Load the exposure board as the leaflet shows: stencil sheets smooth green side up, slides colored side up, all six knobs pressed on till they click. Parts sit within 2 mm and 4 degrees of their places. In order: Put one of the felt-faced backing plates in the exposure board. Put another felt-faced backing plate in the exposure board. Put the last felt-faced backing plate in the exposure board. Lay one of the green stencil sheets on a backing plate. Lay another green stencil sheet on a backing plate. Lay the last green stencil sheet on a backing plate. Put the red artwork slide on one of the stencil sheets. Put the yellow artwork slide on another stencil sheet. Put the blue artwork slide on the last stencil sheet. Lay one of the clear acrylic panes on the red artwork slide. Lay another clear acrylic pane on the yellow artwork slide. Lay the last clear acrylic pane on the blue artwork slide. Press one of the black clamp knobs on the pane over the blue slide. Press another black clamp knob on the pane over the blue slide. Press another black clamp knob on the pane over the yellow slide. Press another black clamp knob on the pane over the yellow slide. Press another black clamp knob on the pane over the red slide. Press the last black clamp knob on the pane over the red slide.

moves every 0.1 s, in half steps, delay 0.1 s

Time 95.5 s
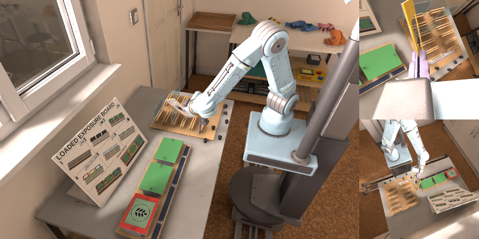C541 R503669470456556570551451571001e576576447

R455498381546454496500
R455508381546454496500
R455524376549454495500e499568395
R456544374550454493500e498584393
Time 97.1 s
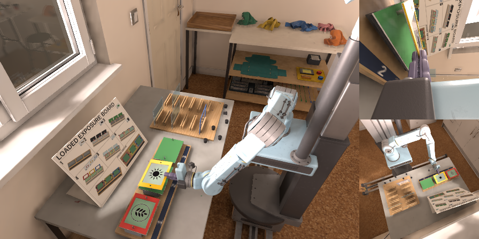C541 R480710407406513531487401504001e570633394

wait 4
R500502500
R500508500
R499514502497500501500
R499516502
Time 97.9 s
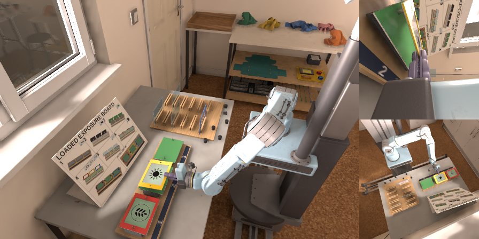C541 R480711407406513531487401504001e570633394

R500516500
R501512498
R500508500
hold
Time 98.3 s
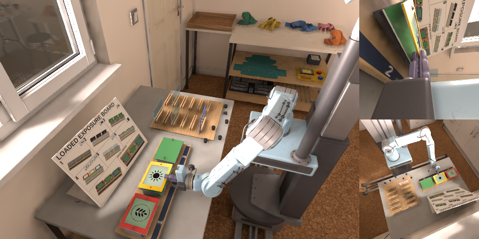C541 R480714407406513531488401505001e569636393

hold
R498500499500500500512
hold
hold
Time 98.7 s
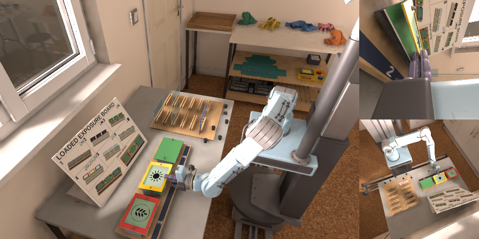C541 R480714407406513531488401505009e569636393

hold
R502500501
R503500499
R505500498
R516500494
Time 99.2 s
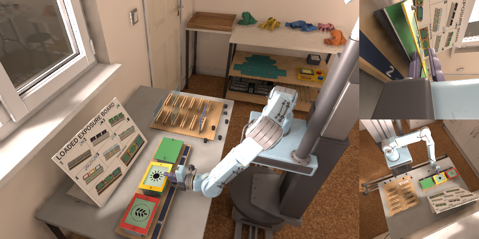C541 R480714407406513531488401505018e569636393

R529500492
R532498489
R530492492
R522466500492506503500
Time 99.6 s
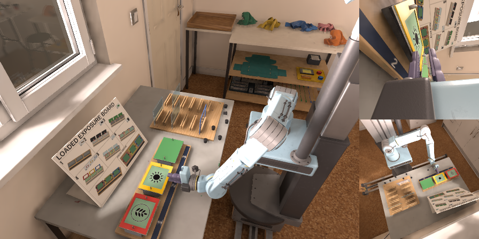C541 R485714406406513531488401505018e572635392

R514436511484514506500
R513410528472526507500
R517398548462534510500
R525402568455542511500
